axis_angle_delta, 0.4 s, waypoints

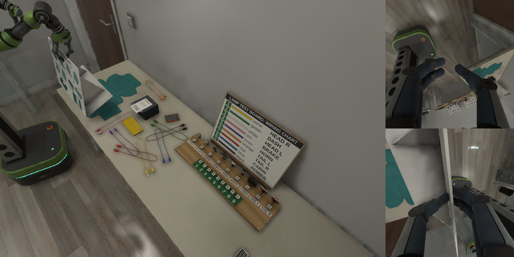R 566 -356 350, -32 -8 -95, -92 -23 33, 0, tips 0 -7 144, 12 7 146, -12 7 146. L 341 439 223, 17 -45 -88, 91 -27 32, 18, tips 0 18 146, 12 -17 146, -12 -17 146. Base. Camera 694 -1623 1023, 30 57 -76, 89 -46 1

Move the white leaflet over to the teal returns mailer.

right position: 0.0 0.0 0.1; rotation: 0.99 -0.11 -0.11 0.1; thumb: 0.0 1.5 -0.7; index: 0.0 -1.5 -0.8; middle: 0.0 -1.4 -0.7
left position: 0.0 0.0 0.0; rotation: 0.96 0.28 -0.01 0.1; gripper: 1.9; thumb: 0.0 0.0 0.0; index: 0.0 0.0 0.0; middle: 0.0 0.0 0.0
base: -1.4 5.2 0.0
